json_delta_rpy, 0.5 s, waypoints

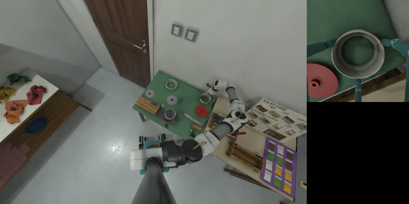R 528 -640 29, 0 0 -100, -10 -99 0, 111, tips 0 -61 199, 53 31 200, -54 32 200. Base. Camera 89 -18 1078, 39 -3 -92, -9 -100 -1

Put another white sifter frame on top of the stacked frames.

{"arm": {"position": {"x": -36.9, "y": 94.8, "z": 80.4}, "rotation": {"roll": 0.0, "pitch": 0.0, "yaw": 0.1}, "grip": 0.55, "thumb": {"thumb_x": 0.0, "thumb_y": 27.2, "thumb_z": -2.0}, "index": {"index_x": -37.0, "index_y": -22.0, "index_z": -5.0}, "middle": {"middle_x": 36.3, "middle_y": -22.2, "middle_z": -4.9}}, "base": {"forward": 0.0, "left": -0.1, "turn_left": 0.0}}
